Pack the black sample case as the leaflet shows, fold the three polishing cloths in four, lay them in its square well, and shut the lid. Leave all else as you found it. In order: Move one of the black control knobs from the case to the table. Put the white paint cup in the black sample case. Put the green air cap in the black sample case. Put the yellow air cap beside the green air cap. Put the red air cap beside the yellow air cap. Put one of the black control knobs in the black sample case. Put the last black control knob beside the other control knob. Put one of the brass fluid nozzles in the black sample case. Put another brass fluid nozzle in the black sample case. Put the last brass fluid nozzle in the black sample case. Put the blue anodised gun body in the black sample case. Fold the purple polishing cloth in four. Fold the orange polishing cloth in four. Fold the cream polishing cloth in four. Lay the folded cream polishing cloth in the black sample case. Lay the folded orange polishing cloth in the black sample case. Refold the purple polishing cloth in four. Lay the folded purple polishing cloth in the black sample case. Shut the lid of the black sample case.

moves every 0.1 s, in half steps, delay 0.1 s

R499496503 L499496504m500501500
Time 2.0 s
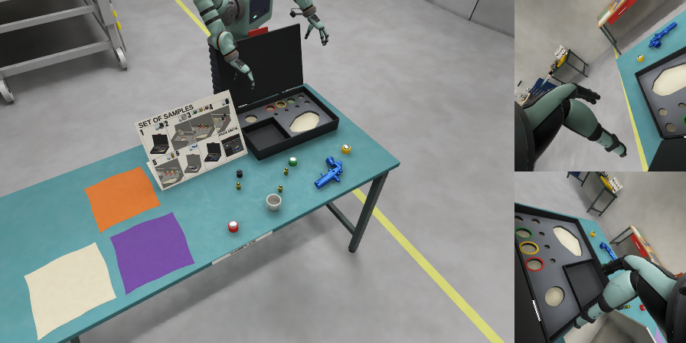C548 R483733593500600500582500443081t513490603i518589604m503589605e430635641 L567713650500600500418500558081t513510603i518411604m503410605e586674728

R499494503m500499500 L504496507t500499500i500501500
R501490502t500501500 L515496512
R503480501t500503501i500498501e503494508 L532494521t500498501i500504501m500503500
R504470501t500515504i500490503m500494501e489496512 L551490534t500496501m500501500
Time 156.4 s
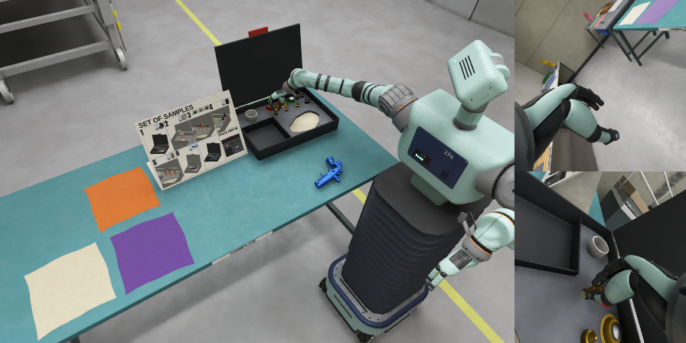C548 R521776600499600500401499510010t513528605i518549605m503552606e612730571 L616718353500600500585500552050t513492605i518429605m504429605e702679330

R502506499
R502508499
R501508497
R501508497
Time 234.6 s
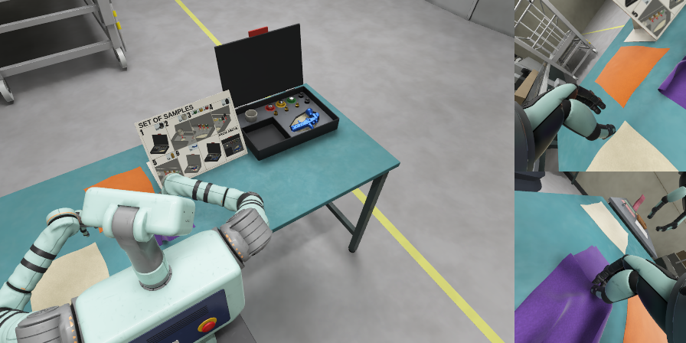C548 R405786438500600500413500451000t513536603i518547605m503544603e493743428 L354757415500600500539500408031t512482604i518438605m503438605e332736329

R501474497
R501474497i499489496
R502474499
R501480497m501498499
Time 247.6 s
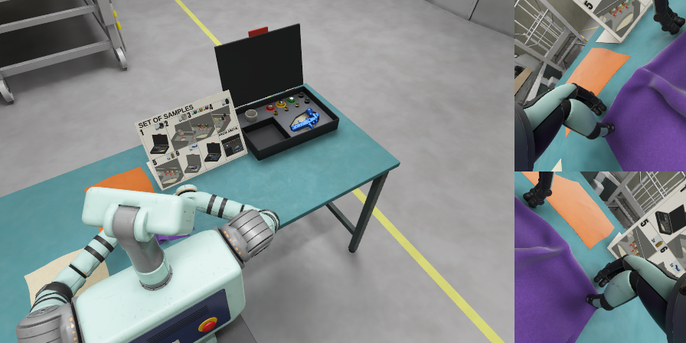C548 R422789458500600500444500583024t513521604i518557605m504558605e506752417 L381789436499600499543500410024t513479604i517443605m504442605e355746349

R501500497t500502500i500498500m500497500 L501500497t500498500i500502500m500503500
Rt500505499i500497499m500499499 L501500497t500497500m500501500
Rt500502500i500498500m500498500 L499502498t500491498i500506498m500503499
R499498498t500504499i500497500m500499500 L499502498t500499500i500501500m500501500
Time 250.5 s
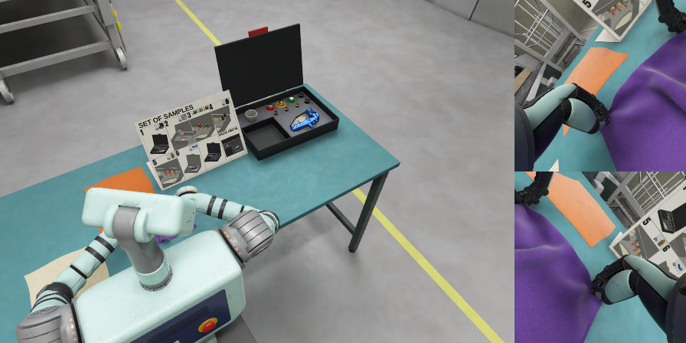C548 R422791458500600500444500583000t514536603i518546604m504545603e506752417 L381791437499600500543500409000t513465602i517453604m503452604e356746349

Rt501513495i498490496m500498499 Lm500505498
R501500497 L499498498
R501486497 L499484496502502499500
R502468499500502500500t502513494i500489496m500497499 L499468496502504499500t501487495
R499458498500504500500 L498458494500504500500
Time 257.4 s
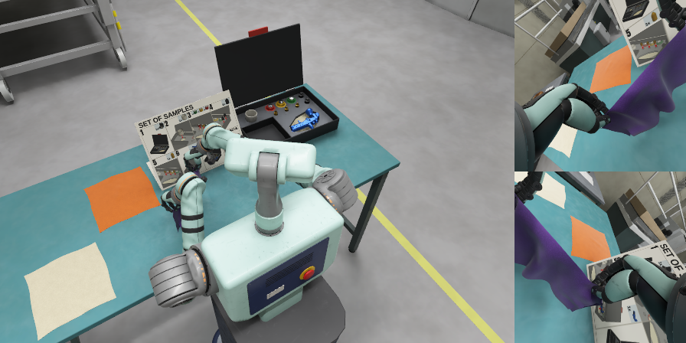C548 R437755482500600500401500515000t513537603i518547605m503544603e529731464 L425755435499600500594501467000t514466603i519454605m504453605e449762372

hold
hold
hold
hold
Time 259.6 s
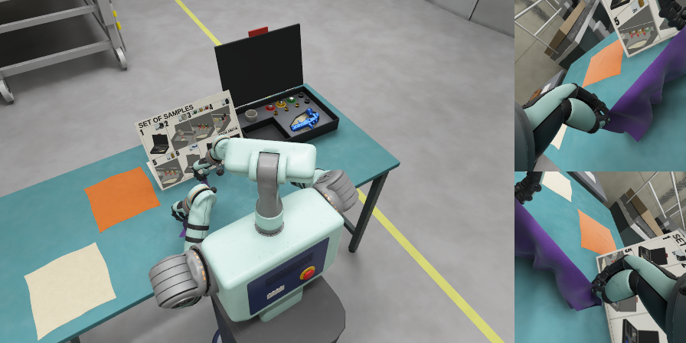C548 R444767480499600500401499516000t513537603i518547605m503544603e538740460 L432767433498600500595501468000t514466603i519454605m504453605e445765363

R534528489500500506500 L535528491503500503500
R536528488501500504500 L534526489501500504500
R535526491501500504500 L534526489501500504500
R535526491499500504500 L534528489501500504500e494504489
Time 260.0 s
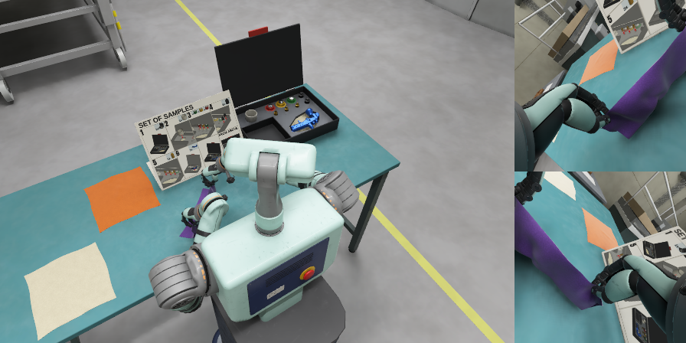C548 R452775478494600501401494516000t513537603i518547605m503544603e547746457 L441775431494600502595507468000t514466603i519454605m504453605e446766359

R532528489500500506500 L532528489501500504500e495502491
R530526490 L530526490501500504500e506504487
R528524491501500502500 L528524491e515504487
R523522492 L523522492e511504490
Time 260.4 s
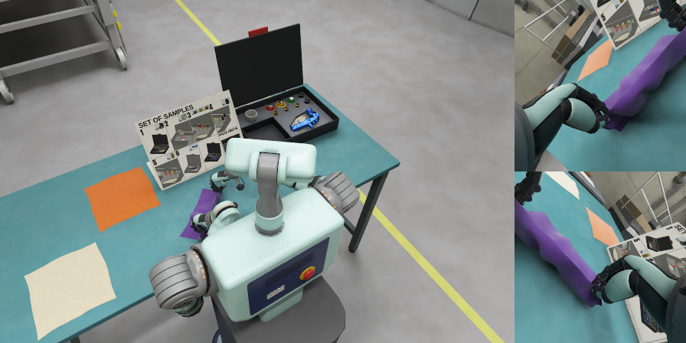C548 R459781476490600502402490516000t513537603i518547605m503544603e556750453 L448782429490599503594510468000t514466603i519454605m504453605e446767356

R519518494 L517518494e506502492
R515514495 L515514493
R509510497 L509508495
R505506496 L505506496
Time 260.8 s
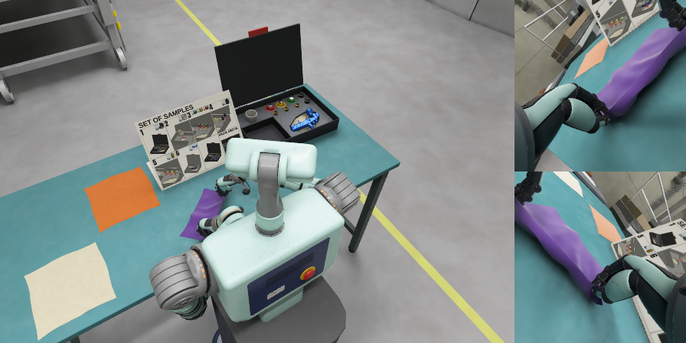C548 R464786475490599502402490516000t513537603i518547605m503544603e561752450 L452786428490599503594510468000t514466603i519454605m504453605e449768355

L503502497
hold
hold
hold
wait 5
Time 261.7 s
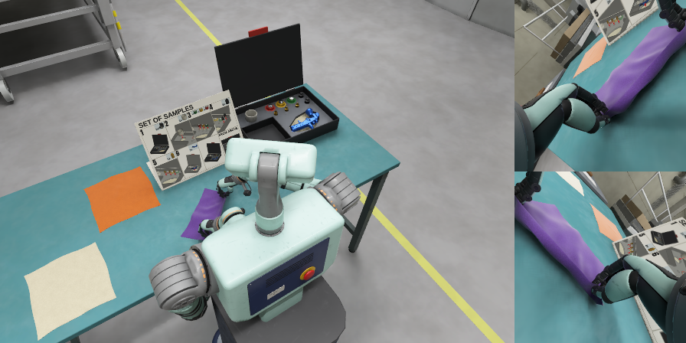C548 R465787475490599502402490516000t513537603i518547605m503544603e561752450 L453787428490599503594510468000t514466603i519454605m504453605e449768354

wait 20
R507496496 L507496496
R513496496500498500500 L513496494502502499500
R515496495 L515496493
R515496495 L513496494
R511496496t502508497i499492497m501500500 L511496494t501491497i498507497m500503498
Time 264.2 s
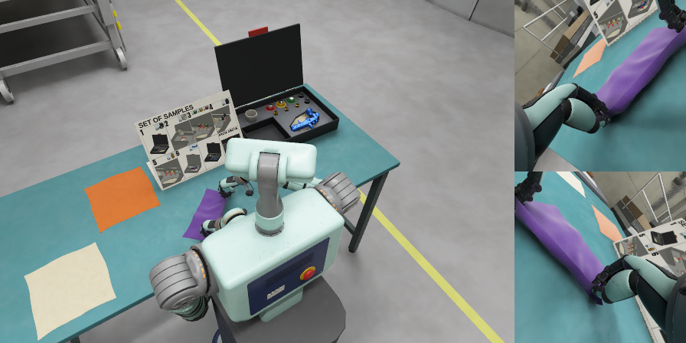C548 R467787474490599501402490515000t513537603i518547605m503544603e564752449 L455787427490599504594510467000t514466603i519454605m504453605e450768354

R507496496t501499500i500498499m501503501 L509496495t500499500i498501499m500499499
R507494496t500487502i500508501m500511502 L505494496t499511501i499491500m500491500
R507488496t500491502i500503500m500505501 L503488497t499507502i499495501m500496501
R505476496499502498500t500488501i500508500m500508500 L499478498500504500500t499511501i500491501m500492501
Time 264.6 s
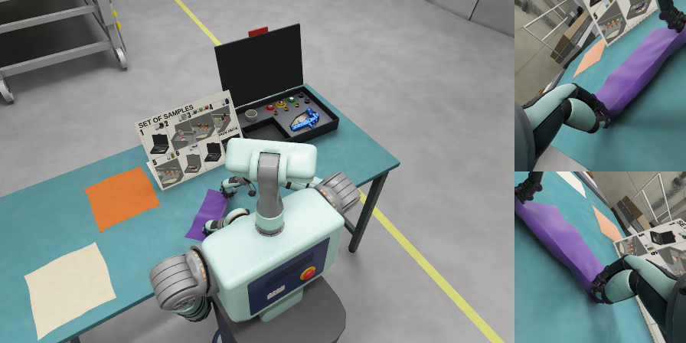C548 R469787474490599501402490515002t513534603i518548605m504548605e566752449 L457787427490599504594510467003t513468603i518452604m504451604e452768353

R503466497501504497500t500496500i500502500m500502500 L496468499499508498500t500505500i500497500m500497500
R501464497501504496500t500493500i500507500m500506500 L492462503499508496500t500508500i500493500m500493500
R501464497498506494500t500498500i500503500m500502500 L490464508498510494500t500502500i500498500m500499500e487496519
R504470499497514497500t500493500i500507500m500507500 L485472520499522496500t500506500i500494500m500494500
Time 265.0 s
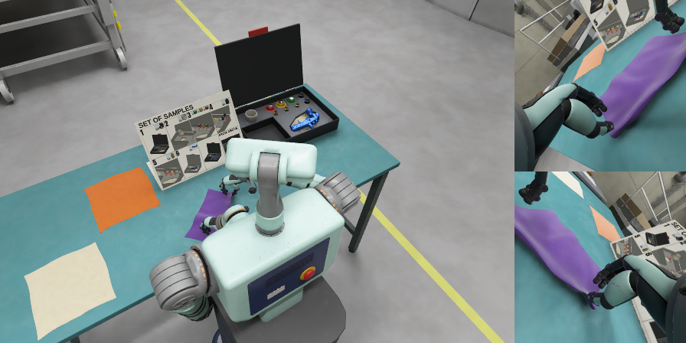C548 R470781473492600502402492517019t513524604i518555605m504555605e566750451 L457781427492600503593508463021t512478604i518444605m504444605e453768354

R506478500497522499500t500498500i500502500m500502500 L482480529501532496500t500502500i500498500m500498500
R506484498496526499500t500494500i500506500m500506500e497512486 L482484533501534496500t500505500i500495500m500495500
R508488497496526499500t500498500i500502500m500502500 L480486536501534496500t500502500i500498500m500498500
R508490499497526499500t500496500i500504500m500504500 L478488537501536496500t500504500i500497500m500497500
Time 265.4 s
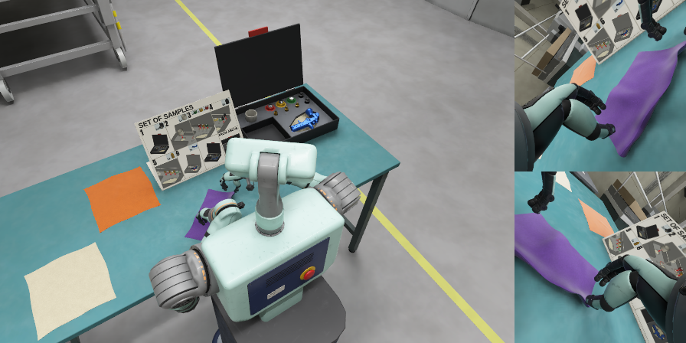C548 R471776474493600501405494529028t512519604i518559605m504560605e566750451 L454777433496600504585505447029t512481604i518440605m504440605e440765360

R508490499497526497500i500502500m500502500 L479490539501538496500t500502500
R506490498495528497500t500497500i500502500m500502500 L479488539500536494500t500502500i500498500m500498500e409454532
R506488498496528499500i500502500m500502500 L479488539500536494500t500502500i500498500m500498500
R508488499497526499500 L481488538500536494500
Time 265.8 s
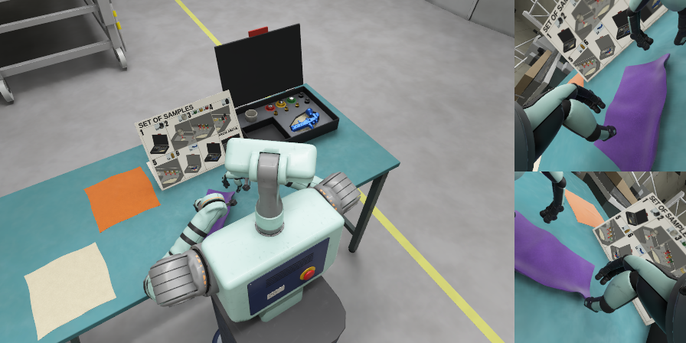C548 R473774474494600498414496551036t512515604i518564605m503564605e565752448 L449774443500600504565503424036t512485604i518436605m504436605e421757367

R508488499497526499500t500498500 L482488540500536494500
R506490500496526499500 L483490539501536496500i500499500
R506492500497526499500 L485492539503536495500
R502498499498526501500 L491498537502534493500
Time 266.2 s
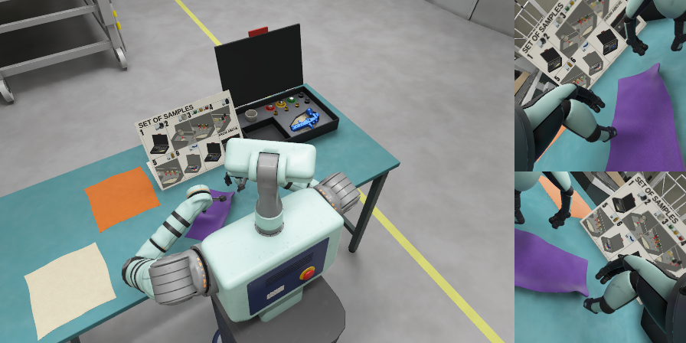C548 R475773474494600496425498566039t512514604i518565605m503565605e563755446 L445773451504600503544501410039t512486604i518435605m504435605e408747372

R498502501499526503500 L497502535501532496500
R496504501501526502500 L501504535503532495500
R494504502501526502500 L503506535503532495500
R494506502501526502500 L505506534503530495500
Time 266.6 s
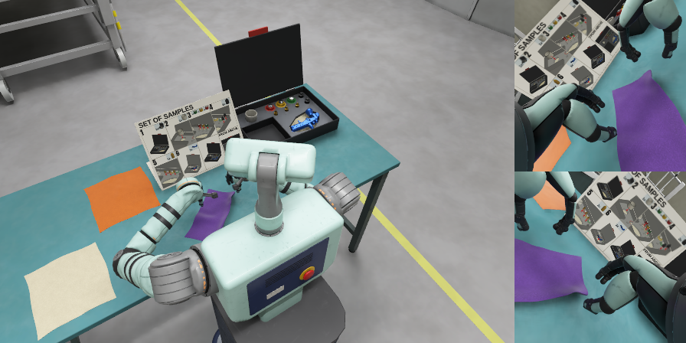C548 R475773475492600496442499581040t512513604i518565605m503565605e559758442 L444773460509600501516500401039t512486604i518434605m504435605e403741375

R494506502501526504500 L505506534501530496500
R494506502501526504500 L505508534501532497500
R496506501501526502500 L508506535503532497500
R496506501501526504500 L508506535503530495500
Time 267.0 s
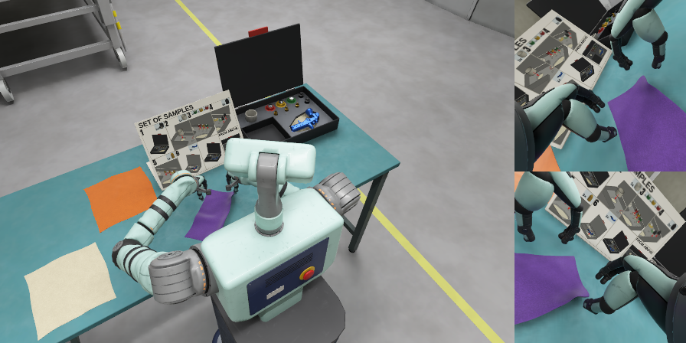C548 R473775476489599498460497592040t512513604i518565605m503565605e554761438 L445775468511599499492500400039t512486604i518434605m504435605e403737380

R494506502501526504500 L505506534503530495500
R494504502501526504500 L505506534501530496500
R494504502501526502500e477504487 L505504534501530497500
R496504501501524502500e483498499 L506504530503528497500
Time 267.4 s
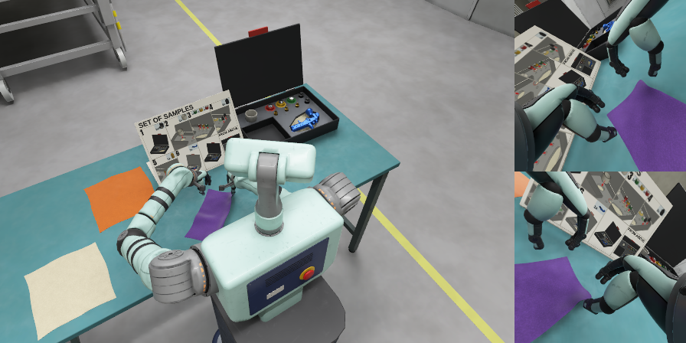C548 R472777477486599501479496598040t512513604i518565605m503565605e549763432 L446777477515599497469501405039t512486604i518434605m504435605e407733387

R496504501501518502500e492494509 L506502523503522497500
R498502501501514502500e496494512 L504500518502516499500
R500500500501510502500 L503500509502510499500
L503498503
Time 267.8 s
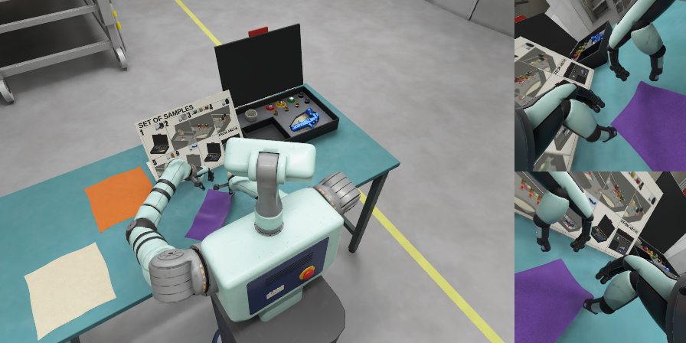C548 R471778478485599503495496600040t512513604i518565605m503565605e547762433 L447778483516599495452503412039t512486604i518434605m504435605e412730394

L500496500500502500500
hold
hold
L501498497
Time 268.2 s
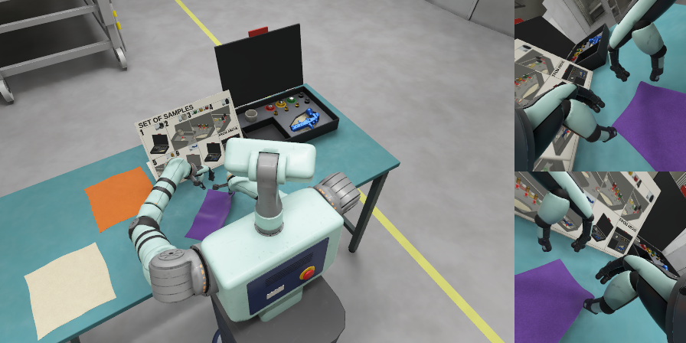C548 R471779478484599503496496600040t512513604i518565605m503565605e546762433 L448779483516599495450504413039t512486604i518434605m504435605e413730395

hold
hold
L501498497
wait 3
R505506496500504506500i500501500m500501500 L509506495497496497500t501501500m500499500
R509516495498508513500e523502499 L516514492493492492500i500499500
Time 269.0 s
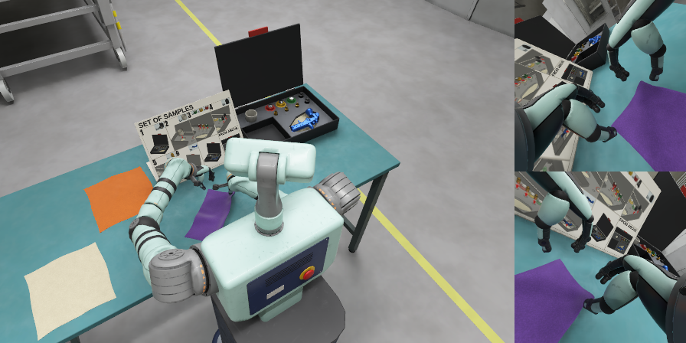C548 R471779478484599503496496600040t512513604i518565605m503565605e546762433 L448779483516599495450504413039t512486604i518434605m504435605e413730395

R511520494498510513500i500501500 L519518494492490490500m500499500
R509518497498508513500 L517518494495490491500t500501500
R505518496499506509500 L513518494496494495500
R501518497 L506516494
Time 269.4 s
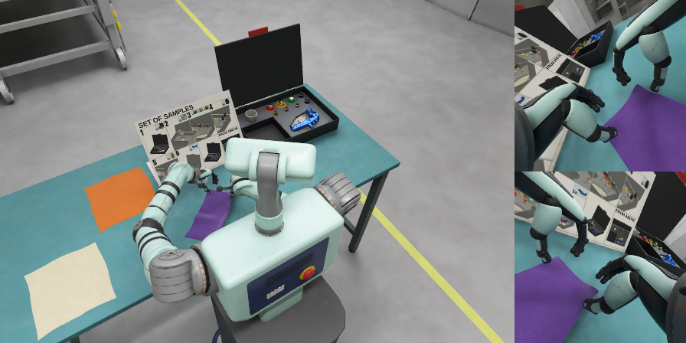C548 R472783477475597503503498600041t512513604i518566605m503566605e552763432 L451783482523597492457503410041t513487604i518434605m504434605e416733395

R499516498 L503514495
R499512498 L501512497
R499508498 L501508497
R501504497 L501504497
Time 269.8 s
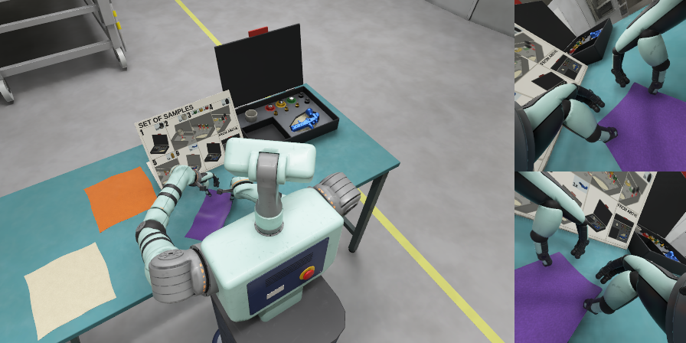C548 R472788477474596503504498600041t512513604i518566605m503566605e553763431 L452787482524597491457502410041t513488604i518434605m504434605e418734395

R501500497
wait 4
R500498500 L501498497
hold
L501500497
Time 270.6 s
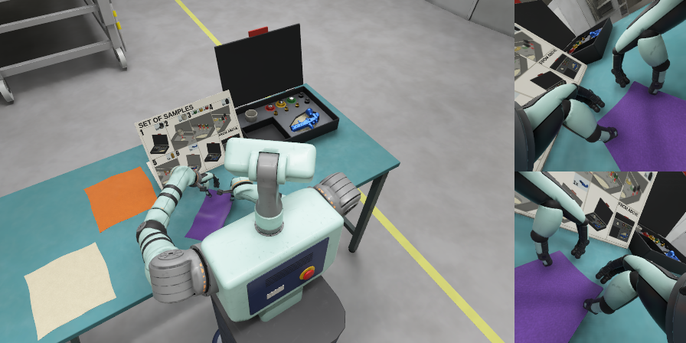C548 R472788477474596503504498600041t512513604i518566605m503566605e553763431 L452788482524597491457502410041t513488604i518434605m504434605e418735395

R501498497 L501500497
L501500497
R499498498
L501498497
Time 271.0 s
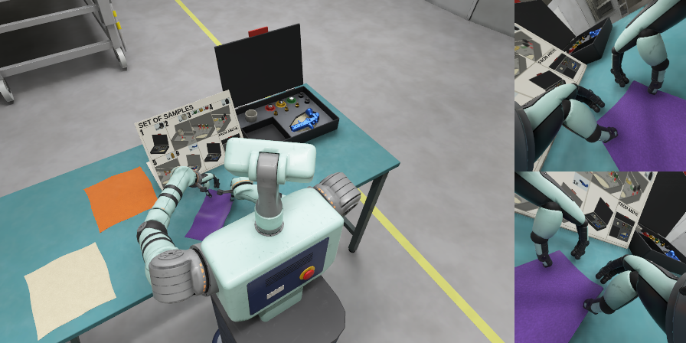C548 R472788477474596503504498600041t512513604i518566605m503566605e553763431 L453789482524597491457502410041t513488604i518434605m504434605e418735395

R499498498 L501500497
R499500496t501502500i500499500m500499500 L501500496t500497500i500501500m500501500
R500498494t501508499i500495499m500497499 L500498494t500491499i500505499m500503499
R500496494t500504500i500496500m500496500 L499496492t500496500i500504500m500504500
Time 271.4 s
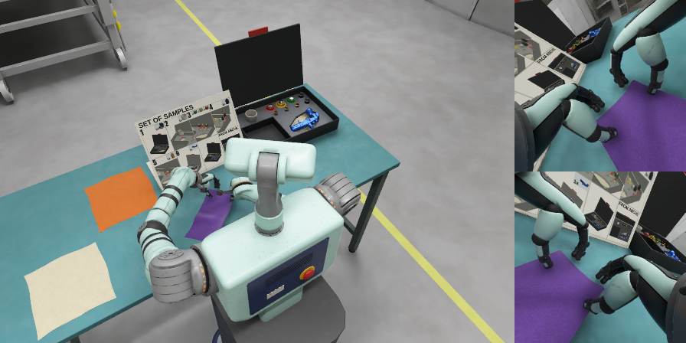C548 R472789477474596503504498600041t512513604i518566605m503566605e553763431 L453789482524597491457502410041t513487604i518434605m504434605e419735395

R499498492t500505500i500497500m500498500 L499496492t500495500i500504500m500502500
R499498492t500500501 L500496494t500500501i500501500m500501500
R497496492 L498498494
R498498494t500507499i500495500m500497500 L497498492t500495499i500504500m500503500
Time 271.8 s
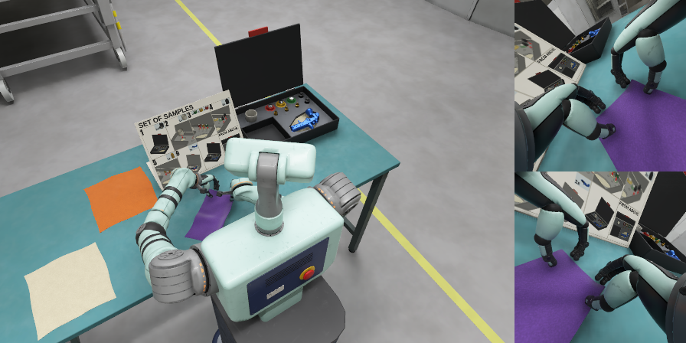C548 R472789476474596503504498600031t513518604i518562605m503563605e553764430 L453789481524597491457502410031t513481604i518438605m504437605e417736394

R498500494t501515496i500490498m500494499 L499496492t500498499i500501500m500502500
R499498492t502519494i499488497m500492498 L499496492t500495500i500504500m500504500
R499496492t501514496i499490498m500493499 L499496492i500504500m500504500
R497498492t501508498i500494499m500495499 L499496492m500504500
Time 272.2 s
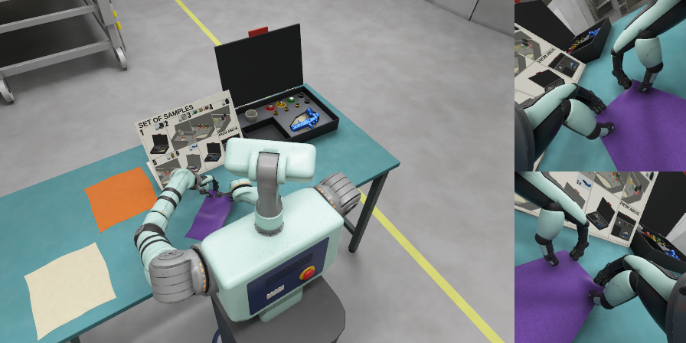C548 R471789475474596503504498600012t514531601i518553603m503558604e552764429 L452789479524597491457502410026t513479604i518441605m504440605e416736392

R498498494t500504499i500496499m500496499 L499498492t500497500i500504500m500504500
R500498494t500505499i500495499m500496500 L500498494t500496500i500504500m500504500
R500498494i500494499m500496500 L500496494t500496500i500504500m500504500
R498498494t500506498 L499496492t500496500i500504500m500505500
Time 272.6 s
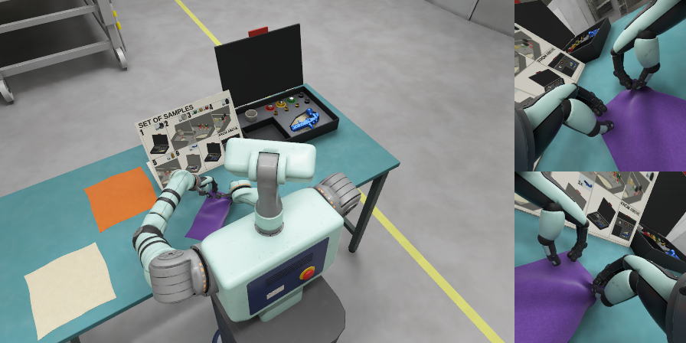C548 R471789473474596503504498600001t514537600i517549603m503552603e552764429 L452789478524597491457502410017t513475605i518446605m504445605e415737391

R497498492t500508497i500492497m500496499 L499498492t500496500i500504500m500505500
R499500492 L497498492t499495500i500504500m500505500
R500500494 L498496494t499495500i500504500m500505500
R498498494t500509497i499491497 L501496496t500495500i500505500m500505500
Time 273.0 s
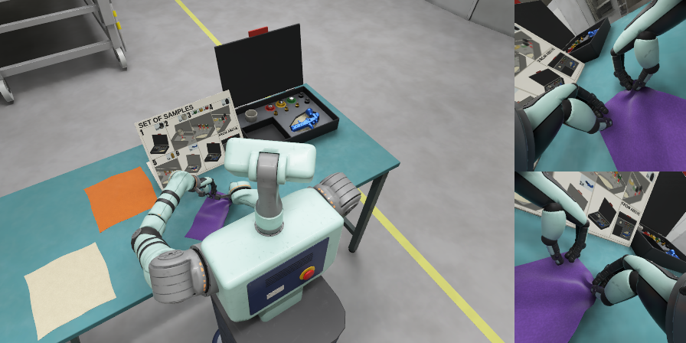C548 R470789472474596503504498600000t514536601i518549604m503549603e552765428 L452790477524597491457502410008t513470605i518450605m504450605e414737390

Rm500497500 Lt500495500i500505500m500505500
L501498497i500505500m500505500
Rt500510496i500490496m500496499 Lt500494498i500504499m500502499
Lt501487495i499509496m500504498
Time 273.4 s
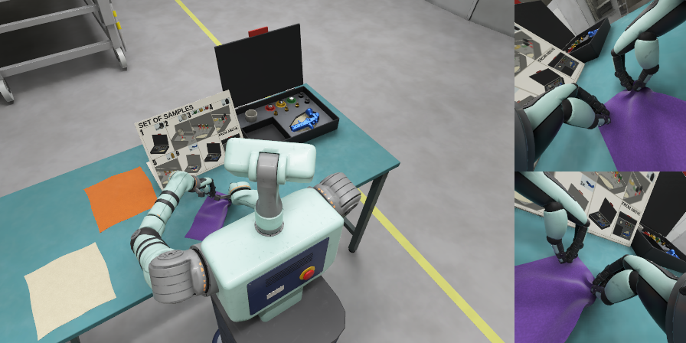C548 R470790472474596503504498600000t514537602i517549604m503549604e552765428 L451790476524597491457502410000t513465605i518455606m504457605e414737390

Ri500489496 Lt502480492i499513494m500506497
Lt503480491
Lt503482492
L501494497t502489495i496506497m501504498
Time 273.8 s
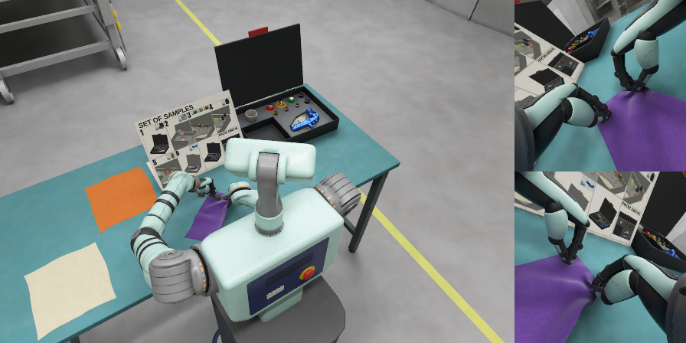C548 R470790472474596503504498600000t514537602i518549605m503548604e552765428 L451790476524597491457502410000t513457602i521462604m503459605e414737390

Rt500511496m501496499 L502488499t501501499i496499499m500498499
L504484501503502501500t500511502i498494501m500494500
L505488503503506503500t501519503i499485502m500492500
L506492504502508506500t501515504i500492502m500494502
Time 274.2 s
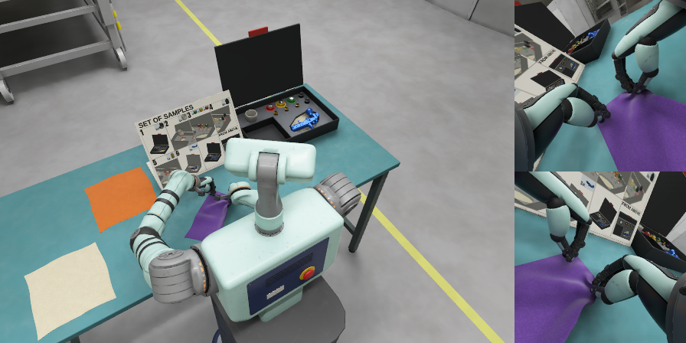C548 R470790472474596503504498600000t515537602i518549605m504548604e552765428 L452788477524597491457503410000t512455600i518460603m503457603e414737390

Rt500511495m500496498 L508494506502508506500t501520505i501488502m500489502
L510494505502508506500t501518505i500491502m500491503
L510494505503508508500t501520504i500488501m500490501
R501498497i499488495 L508496504504508507500t500507501i499496500m500496500
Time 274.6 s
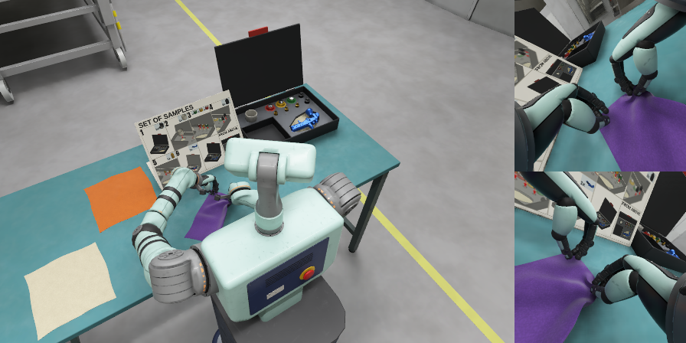C548 R470790472474596503504498600000t515537602i518549605m504548604e552765428 L453787478519598491451502413008t513469604i519449605m503449605e415735392

L508496504504508505500t500508500i499493500m500493500
L506498504501506504500t500511500i499490500m500489500
L503502501i500490500m500490500
L502506499t500507500m500493500
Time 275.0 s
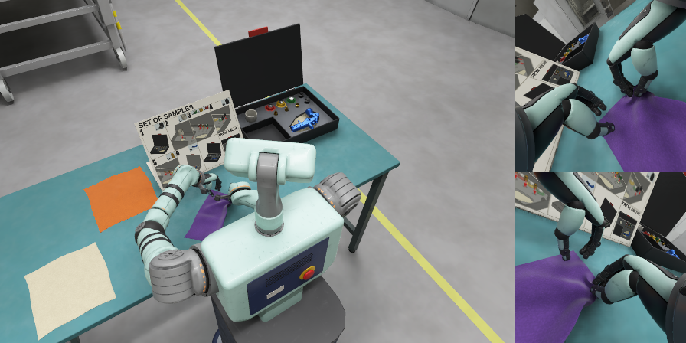C548 R470790472474596503504498600000t514537602i517549605m504548604e552765428 L455787480514599492446501416028t513481605i518440605m503440605e417734394

L501506497
L501504497
hold
hold
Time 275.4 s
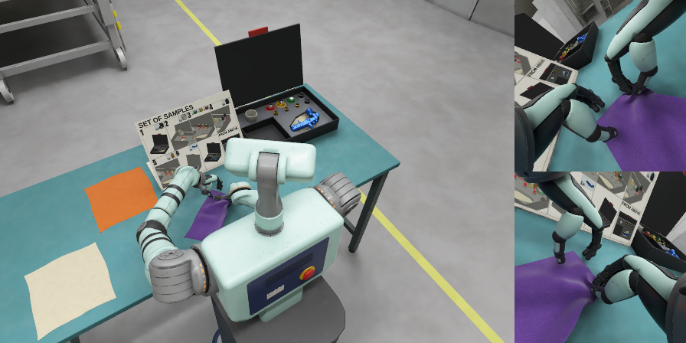C548 R470790472474596503504498600000t514537602i517549605m504548604e552765428 L455789480514599492446501416041t513488605i518434605m503433605e418735395

L501498497
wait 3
L499498498
L499500498
L501500497
